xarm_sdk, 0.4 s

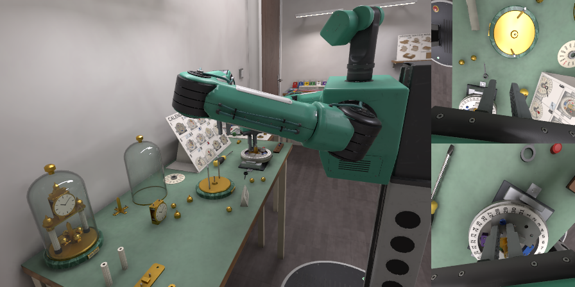R 478 -210 920, -1 0 -100, -77 -64 0, 12. L 516 38 1075, -1 0 -100, 100 1 -1, 24. Base. Camera 107 936 1383, 42 -84 -34, -90 -43 -7
right.set_servo_cartesian([478.5, -210.0, 920.3, 179.9, 0.3, -50.0])
right.set_gripper_position(96)
left.set_servo_cartesian([515.6, 38.4, 1074.7, -179.7, 0.0, 90.5])
left.set_gripper_position(186)
base.move(0.0, 0.0, 0.0)

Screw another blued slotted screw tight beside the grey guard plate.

right.set_servo_cartesian([491.4, -232.5, 920.2, 179.9, 0.3, -49.8])
left.set_servo_cartesian([515.8, 41.0, 1074.5, -179.7, 0.1, 90.5])
base.move(0.0, 0.3, 0.1)
